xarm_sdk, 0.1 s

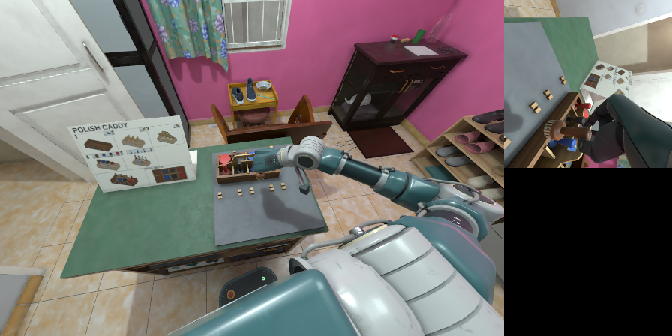R 452 -203 180, 58 -10 -81, 17 99 0, 8, tips 15 30 124, 16 60 126, 6 45 62, -10 42 56, -22 41 51. Base. Head -22 55. Camera 118 -32 702, 53 -21 -82, -38 -93 0
arm.set_servo_cartesian([452.3, -202.7, 180.3, 179.9, 35.9, 170.2])
arm.set_gripper_position(68)
arm.move_thumb(15.0, 29.9, 124.4)
arm.move_index(16.0, 60.0, 125.8)
arm.move_middle(6.4, 45.1, 62.4)
arm.move_ring(-9.8, 42.2, 56.4)
arm.move_little(-21.8, 41.4, 51.3)
base.move(0.0, 0.0, 0.0)
head.move(-22.1, 55.0)

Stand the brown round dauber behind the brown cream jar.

arm.set_servo_cartesian([480.6, -243.8, 180.0, 180.3, 36.2, 163.2])
arm.set_gripper_position(0)
arm.move_thumb(16.0, 41.3, 121.5)
arm.move_index(17.5, 49.1, 122.5)
arm.move_middle(6.3, 44.6, 63.0)
arm.move_ring(-9.9, 42.3, 56.2)
arm.move_little(-21.3, 41.0, 51.7)
head.move(-21.9, 55.0)
